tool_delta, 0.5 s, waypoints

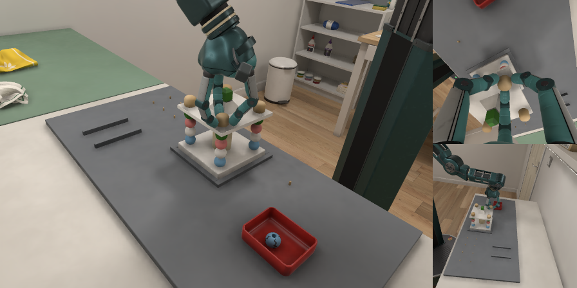R 25 274 504, 0 100 0, -96 0 28, 26, tips 0 -21 152, 19 11 152, -18 11 153. Base. Camera 429, 3 56 83, 100 -5 0

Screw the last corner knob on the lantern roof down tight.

R499500501500500562480t500513495i486492493m515491492 B500500500
